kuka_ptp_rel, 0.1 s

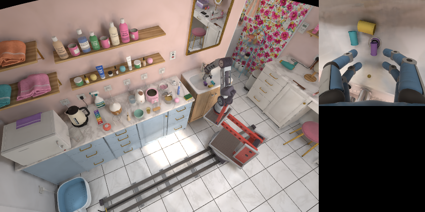R joints 30 25 119 -32 30 -74, 717 -311 143, 1 -31 -95, 33 90 -29, 59, tips 18 -41 147, 18 34 147, -18 34 147, -18 -34 147. Torso joints 313. Base. Camera 38 1366 1765, 41 -43 -80, -73 -69 -1

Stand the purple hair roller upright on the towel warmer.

PTP_REL {A1 -0.10, A2 1.42, A3 -0.46, A4 -1.51, A5 -0.72, A6 1.91}
GRIP(52.2)
